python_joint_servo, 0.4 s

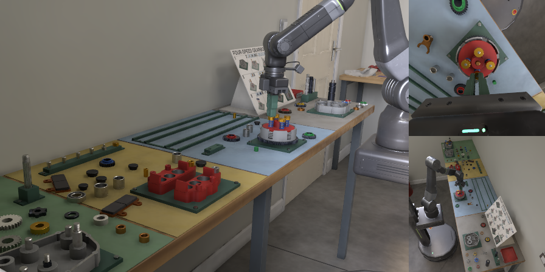R joints -38 29 99 0 51 166, 431 207 957, 0 0 -100, -79 61 0, 7. Torso joints 465. Base. Camera -148 1552 1283, 51 -82 -27, -84 -53 3
arm.servo_j([-0.663, 0.514, 1.730, -0.002, 0.894, 2.892])
arm.gripper.move(0.007)
torso.move(0.465)
base.move(0.000, 0.000, 0.000)

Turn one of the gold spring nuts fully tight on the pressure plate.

arm.servo_j([-0.663, 0.500, 1.725, 0.002, 0.914, 2.897])
arm.gripper.move(0.009)
